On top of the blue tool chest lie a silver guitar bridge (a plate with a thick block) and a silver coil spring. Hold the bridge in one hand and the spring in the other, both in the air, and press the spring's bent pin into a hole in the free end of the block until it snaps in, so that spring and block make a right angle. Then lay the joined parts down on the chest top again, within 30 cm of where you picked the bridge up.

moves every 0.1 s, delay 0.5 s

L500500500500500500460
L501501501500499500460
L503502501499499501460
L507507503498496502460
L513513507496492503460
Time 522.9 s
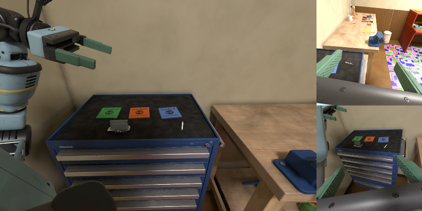C527 R548521253460532586590495544110e618562194 L467513339595531503499513401110e393568322

L519518509494489505463
L523522511493486506500
L524523512493485507500
L524524512493485507500
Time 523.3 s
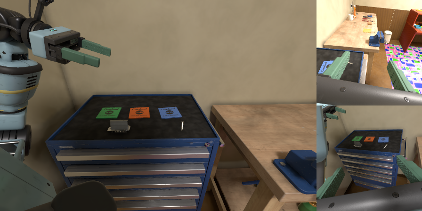C527 R548521253460532586590495544110e618562194 L468513339595532505501512401072e393568322

L523524512493485506500
L524524512493485506500
L524523511493485507500
L523523511493485507500
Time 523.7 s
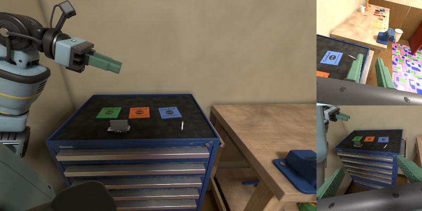C527 R548521253460532586590495544110e618562194 L478523344589542520521503402027e392566322

L523524511493485507500
L523524511493486507500
L523523510493486506500
L524523510493485506500
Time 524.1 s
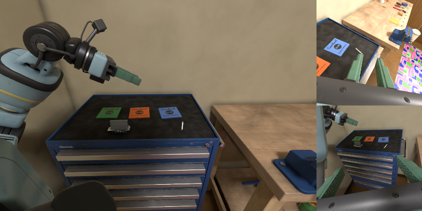C527 R548521253460532586590495544110e618562194 L487533349579552532540496408027e390560321

L524524510493485507500
L524524510493485507500
L523523510493485506500
L523522510492485506500
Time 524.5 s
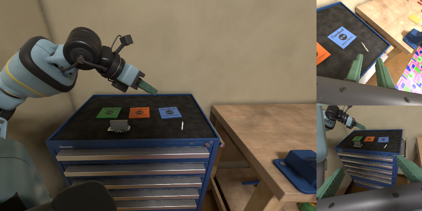C527 R548521253460532586590495544110e618562194 L497543354565564542559492420027e390541322

L523522509492485506500
L524523509493485507500
L524524508493485507500e553487508
L523523508493486506500e550501512
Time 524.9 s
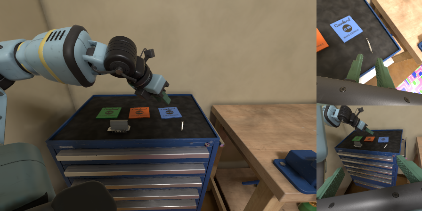C527 R548521253460532586590495544110e618562194 L507554358547575547577492437027e403516323

L521522508493487506500e543510513
L518519506494488505500e537513512
L513513504496491503500e525512509
L507507502498496502500e513509506
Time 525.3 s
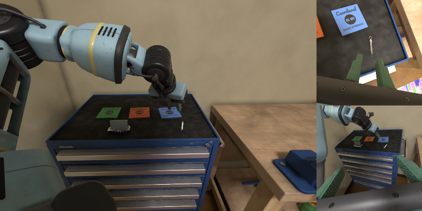C527 R548521253460532586590495544110e618562194 L517564363528584547590494457027e425502325

L502503501e505505503
L501500500500500500500e501502501
Le500501501
hold
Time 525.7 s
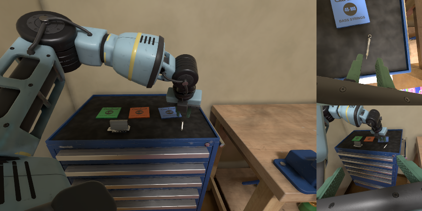C528 R547522252461532586590495543110e616563191 L526573364512590542597499475027e444505330

hold
hold
hold
L500503501
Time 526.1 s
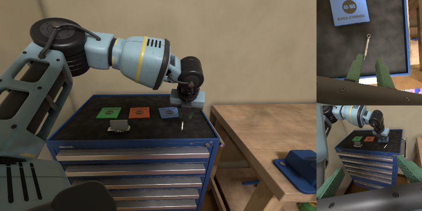C527 R548521253460532586590495544110e618562194 L527574366509591541598500478027e448507332

L499507502e499509505
L498516505500499500500e499517509
L498524508e501517509
L498528509500499500500e503514507
L499528508
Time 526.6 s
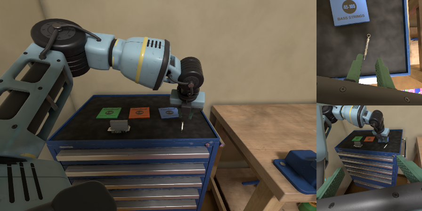C527 R548521253460532586590495544110e618562194 L527574366509591541598500478027e448507332

L499524506500499500500
L500517504
L500511502
L500505501
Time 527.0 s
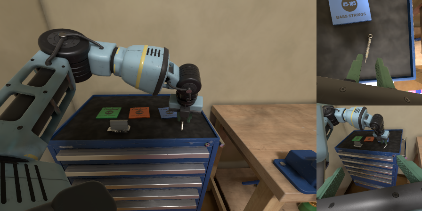C527 R548521253460532586590495544110e618562194 L526581368509591541598500479027e448512335

hold
hold
L500501500500500500472
hold
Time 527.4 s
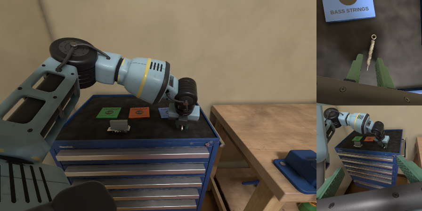C528 R547522252461532586590495543110e616563191 L526592370509591541598500479027e449518337

hold
hold
hold
hold
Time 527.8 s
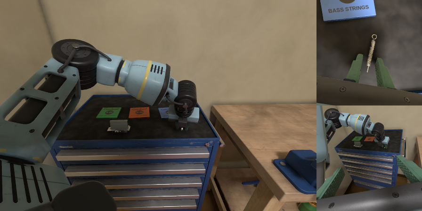C527 R548521253460532586590495544110e618562194 L526592371509591541598500480027e449517337

R500501501499500501460 L500497500
R499502504499500502460 L500491500
R497505509497500506460 L500478499500502500500
R495508513494499510460 L499467498500504500500
R493510517492499512460 L499466494500508500500
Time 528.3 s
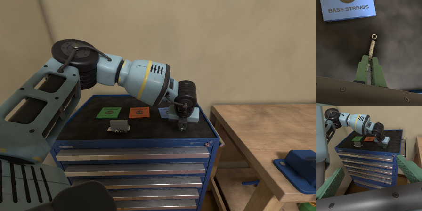C527 R548521253460532586590495544110e618562194 L526592371509591541598500480008e450517337

R492511520491499514470 L498470490501512500500e483494497
R492511522491500515500 L498479487501515500500
R492511522491500515500 L497487487500517500500
R492512521491499515500 L497491486500518500500
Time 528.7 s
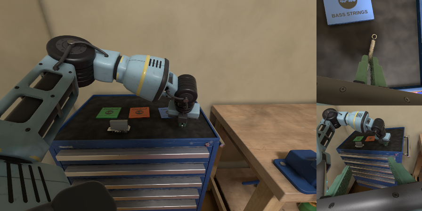C528 R546523254459533585590503543069e616564193 L526586369510591541597500477008e448516336

R493512521491499515500 L497492485500517499500
R492511521491499516500 L497492485500518499500
R492511521491500515500 L497492486499518500500
R492511521491500515500 L497491485500517500500
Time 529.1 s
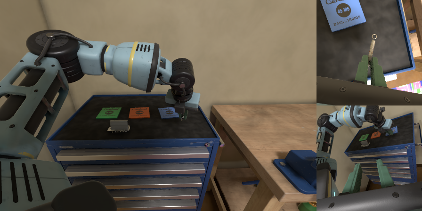C527 R544527265450534579586528543032e615569201 L525574366517590539591500459008e441512335

R493511521492499515500 L497492485500517500500
R492511521492499515500 L496492485500518500500
R492511522491499515500 L496492484500518500500
R492510521491499515500 L496492485500518499500e488510501
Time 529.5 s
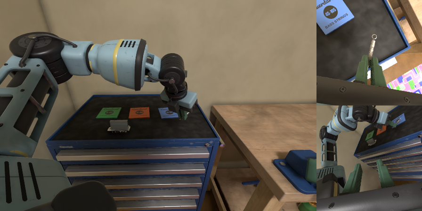C527 R541532274440532574576553539032e610576207 L524571360528590533577499436008e433513334

R493510521491500515500 L497492485499518499500
R493511521491500515500 L496492485499517500500
R493510521491499515500 L496491484500517500500
R492510521491499515500 L496492484500518500500
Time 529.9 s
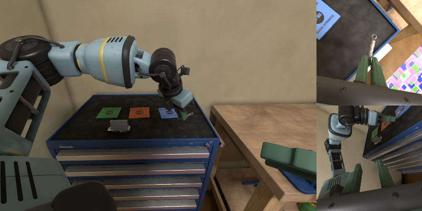C528 R536538282434527570561573530032e603584209 L522568352536590524556499417008e426515333

R492511522491499515500 L496492484500518500500
R493511522491500515500 L496492485500518500500
R493510521491500515500 L495492484500518499500
R494508519492500514500 L495492484500518499500
